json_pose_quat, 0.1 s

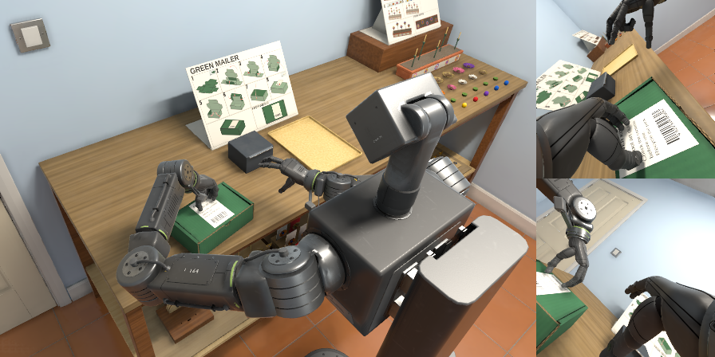R 484 -90 944, 69 25 -68, 64 24 73, 81, tips 13 -10 103, 20 89 104, 6 90 105, -8 34 55, -18 32 50. L 554 95 889, 0 0 -100, -34 94 0, 41, tips 12 -12 104, 18 -67 105, 3 -66 105, -10 -67 102, -23 -69 92. Base. Camera -204 517 1770, 56 -48 -67, -61 -79 5
{"right": {"position": [0.484, -0.090, 0.944], "rotation": [0.229, 0.524, 0.753, 0.325], "gripper": 0.081, "thumb": [0.013, -0.010, 0.103], "index": [0.020, 0.089, 0.104], "middle": [0.006, 0.090, 0.105], "ring": [-0.008, 0.034, 0.055], "little": [-0.018, 0.032, 0.050]}, "left": {"position": [0.554, 0.095, 0.889], "rotation": [0.001, -0.173, 0.985, 0.000], "gripper": 0.041, "thumb": [0.012, -0.012, 0.104], "index": [0.018, -0.067, 0.105], "middle": [0.003, -0.066, 0.105], "ring": [-0.010, -0.067, 0.102], "little": [-0.023, -0.069, 0.092]}, "base": [0.000, 0.000, 0.000]}

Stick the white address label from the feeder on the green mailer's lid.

{"right": {"position": [0.498, -0.118, 0.951], "rotation": [0.216, 0.519, 0.765, 0.315], "thumb": [0.013, -0.011, 0.103], "middle": [0.005, 0.090, 0.105]}, "left": {"position": [0.500, 0.086, 0.889], "rotation": [0.000, -0.172, 0.985, -0.001], "gripper": 0.042, "thumb": [0.012, -0.013, 0.104], "index": [0.018, -0.066, 0.105], "middle": [0.004, -0.066, 0.105], "little": [-0.023, -0.070, 0.092]}}
